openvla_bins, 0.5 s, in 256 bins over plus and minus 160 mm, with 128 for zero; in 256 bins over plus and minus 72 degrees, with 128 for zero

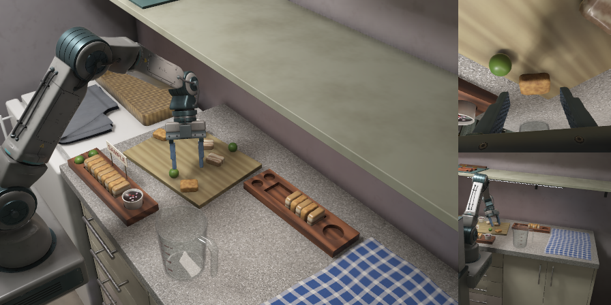R -116 33 1466, 5 99 11, 100 -6 7, 64. Base. Camera 979, 0 -80 -60

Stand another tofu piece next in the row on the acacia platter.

129 137 130 129 129 129 149 128 128 128
